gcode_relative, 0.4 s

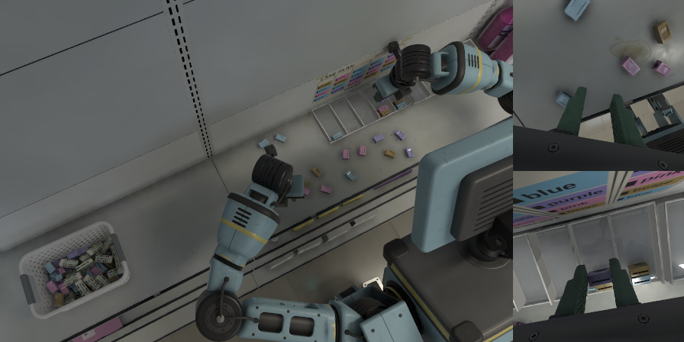R 565 -126 1058, 17 0 -99, 1 -100 0, 28. L 415 269 1065, -7 -21 -98, -46 -86 21, 31. Base. Camera 177 484 2136, 30 -16 -94, -44 -90 1

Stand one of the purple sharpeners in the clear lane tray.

T1 G91 G1 X0.0 Y0.0 Z0.0 A0.0 B0.0 C0.0 S22.8
T2 G91 G1 X-10.3 Y37.2 Z-10.0 A9.7 B-1.9 C43.3 S30.7
